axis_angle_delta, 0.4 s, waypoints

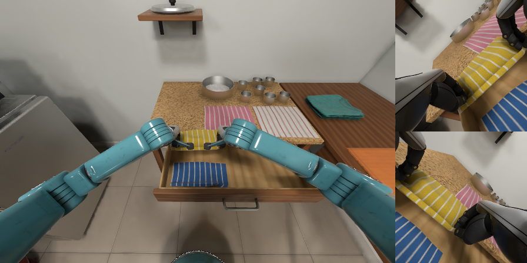R 544 -98 791, 2 0 -100, 100 -1 2, 0, tips 16 45 122, 22 55 125, 4 53 124. L 545 89 791, 2 0 -100, -100 1 -2, 0, tips 14 -48 121, 21 -52 125, 5 -56 126. Base. Head 0 47. Camera 193 0 1255, 68 0 -73, 0 -100 0

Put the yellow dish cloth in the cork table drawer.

right position: -6.3 0.0 -6.3; rotation: -0.45 0.87 0.22 0.1; thumb: 0.3 2.4 -1.3; index: -0.3 -2.0 -0.9; middle: 0.1 -0.7 -0.4
left position: -6.2 0.0 -6.3; rotation: 0.29 0.96 0.02 0.1; thumb: 0.5 -2.2 -1.2; index: -0.2 1.8 -1.0; middle: 0.0 1.2 -0.7
base: 0.0 0.0 0.0
head: 0.0 0.2
